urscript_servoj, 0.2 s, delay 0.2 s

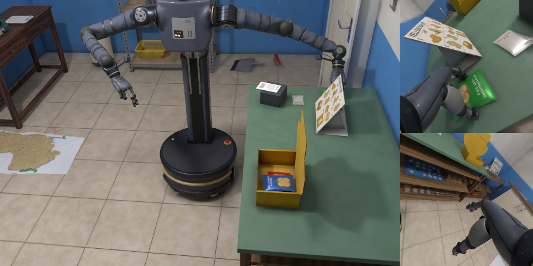R joints 24 74 -39 122 80 -45 -14, 433 -246 917, 5 7 -100, 62 78 9, 96, tips 15 -12 123, 23 106 124, 6 106 126, -10 40 66, -22 39 60. L joints 131 116 -135 39 125 -65 -87, 168 792 834, 2 0 -100, -100 3 -2, 89, tips 15 4 124, 24 -100 125, 7 -100 125, -10 -42 57, -22 -42 51. Torso joints 720. Base. Camera 2067 453 1987, -78 -16 -60, -16 99 -6
servoj([0.4177, 1.2949, -0.6892, 2.1303, 1.3909, -0.7783, -0.2522]) # right
rq_move(0) # right
set_thumb([0.015, -0.012, 0.123]) # right
set_index([0.023, 0.106, 0.124]) # right
set_middle([0.006, 0.106, 0.126]) # right
set_ring([-0.010, 0.040, 0.066]) # right
set_little([-0.022, 0.039, 0.060]) # right
servoj([2.2830, 2.0302, -2.3559, 0.6743, 2.1826, -1.1382, -1.5166]) # left
rq_move(19) # left
set_thumb([0.015, 0.004, 0.124]) # left
set_index([0.024, -0.100, 0.125]) # left
set_middle([0.007, -0.100, 0.125]) # left
set_ring([-0.010, -0.042, 0.057]) # left
set_little([-0.022, -0.042, 0.051]) # left
set_torso([0.720])
set_base([0.000, 0.000, 0.0000])

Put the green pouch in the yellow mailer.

servoj([0.4179, 1.2971, -0.6881, 2.1314, 1.3936, -0.7782, -0.2526]) # right
rq_move(2) # right
set_little([-0.021, 0.039, 0.060]) # right
servoj([2.2525, 2.0473, -2.2657, 0.7154, 2.1158, -1.1602, -1.4744]) # left
rq_move(83) # left
set_thumb([0.015, -0.022, 0.125]) # left
set_index([0.023, -0.086, 0.127]) # left
set_middle([0.007, -0.088, 0.125]) # left
set_ring([-0.011, -0.043, 0.056]) # left
set_base([0.000, 0.000, -0.0002])
